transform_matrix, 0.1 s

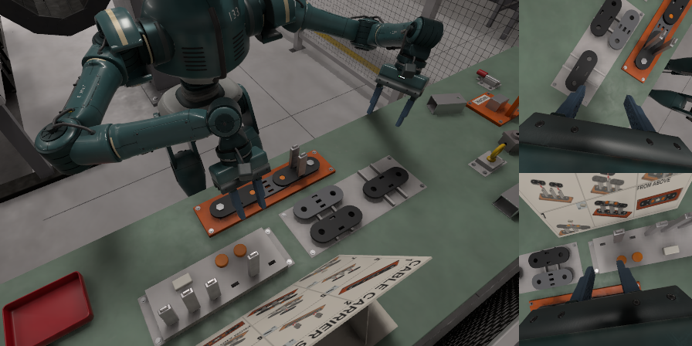R 522 -130 170, 40 1 -92, 1 -100 -1, 40. L 467 315 188, 13 -36 -92, -94 -34 0, 70. Base. Camera 861 -312 746, -55 33 -77, 52 85 -1
right matrix: 0.916 0.005 0.401 0.522 0.002 -1.000 0.009 -0.130 0.401 -0.008 -0.916 0.170; gripper: 0.040
left matrix: 0.320 -0.939 0.129 0.467 -0.866 -0.345 -0.363 0.315 0.385 0.005 -0.923 0.188; gripper: 0.070
base: 0.000 0.000 0.000

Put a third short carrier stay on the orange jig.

right matrix: 0.916 0.004 0.401 0.546 0.001 -1.000 0.008 -0.175 0.401 -0.007 -0.916 0.171
